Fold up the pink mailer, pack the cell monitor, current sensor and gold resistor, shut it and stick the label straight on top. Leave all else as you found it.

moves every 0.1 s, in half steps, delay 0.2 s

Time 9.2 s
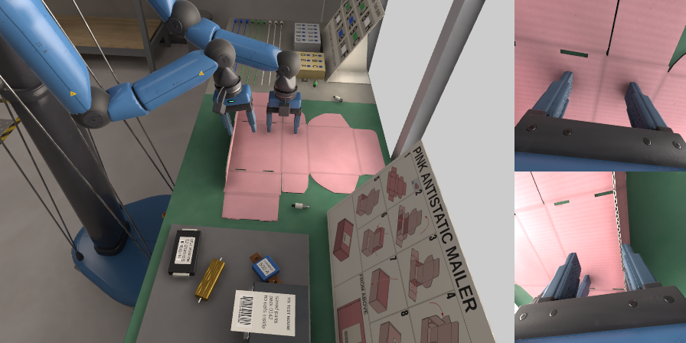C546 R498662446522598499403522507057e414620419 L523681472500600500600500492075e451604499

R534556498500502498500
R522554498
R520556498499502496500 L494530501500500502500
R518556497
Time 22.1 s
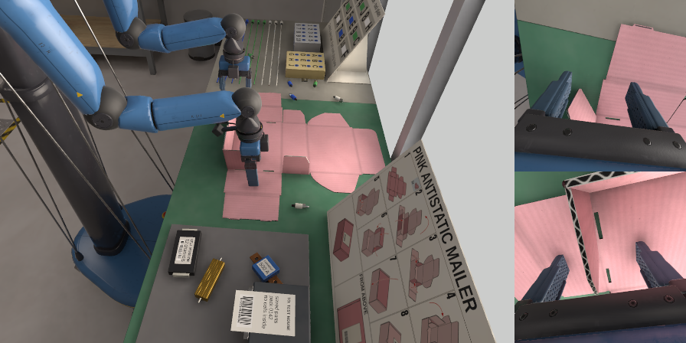C546 R501681426510600500506500600094e417619414 L478672509501600500600499494076e400623518

L425504477
L459506450
L489506427
L503506416
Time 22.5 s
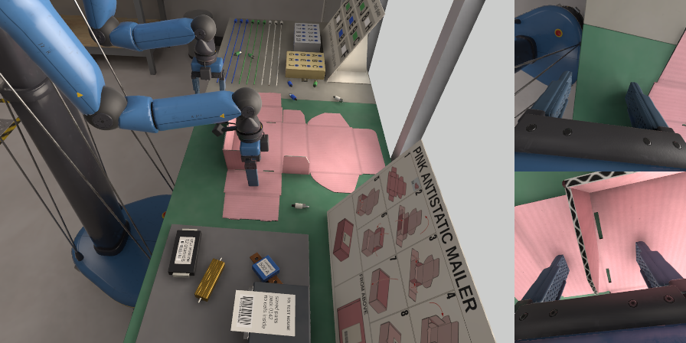C546 R501681426510600500506500600094e418619414 L461673504501600500600499494076e384622521

L506504420
L505504450
L505502483
hold
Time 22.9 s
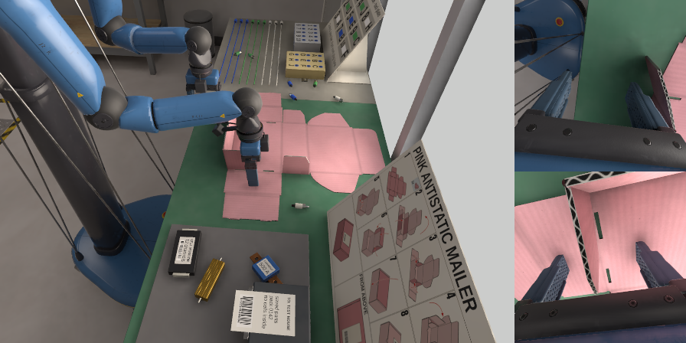C546 R501681426509600500506500600094e418619414 L461673489501600501600499494076e389622523

hold
hold
hold
L506502497
L509502496
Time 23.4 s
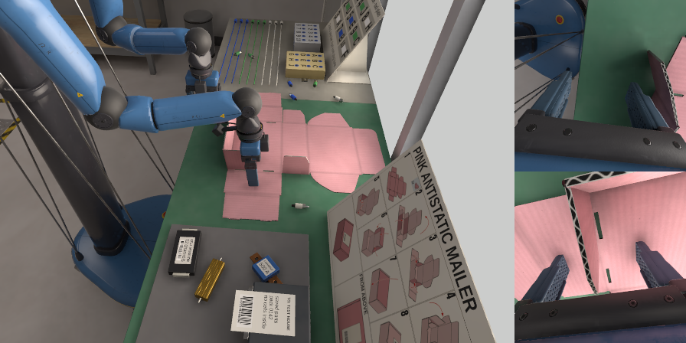C546 R501681426510600500506500600094e418619414 L461673489500600500600500494076e389622523

hold
L506502499
hold
hold
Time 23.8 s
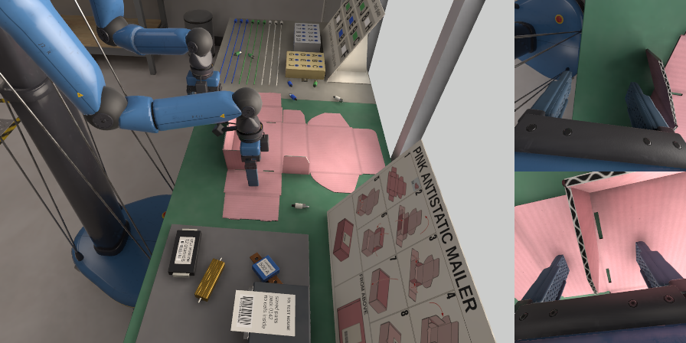C546 R501681426510600500506500600094e418619414 L461674488500600500600500494076e390622522

L527504517
L551506534
L558506539500498502500
L557508537
L556508520500500500500
